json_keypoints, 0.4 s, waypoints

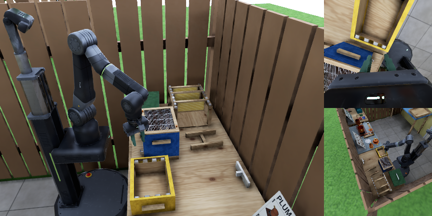R 390 -254 222, 5 6 -100, -88 -48 -7, 37. Base. Camera 483 -1147 948, 3 85 -52, 100 -5 -3
{"arm": {"points": [384.5, -261.2, 341.8, 415.4, -240.7, 224.2, 365.6, -267.9, 220.1]}, "base": [0.0, 0.0, 0.000]}

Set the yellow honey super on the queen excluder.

{"arm": {"points": [356.6, -383.8, 278.4, 384.6, -381.8, 158.4, 328.6, -385.2, 158.4]}, "base": [-0.1, 0.2, 0.000]}
